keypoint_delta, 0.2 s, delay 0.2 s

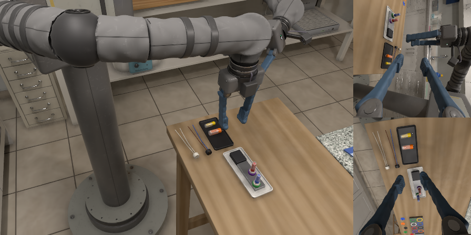R 152 567 575, 0 100 1, 92 -1 39, 39. L 222 513 720, -52 34 -79, -42 -90 -10, 44. Camera 695, 0 70 72, 100 0 0

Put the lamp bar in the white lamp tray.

R498497501500501500500501500 L500500500
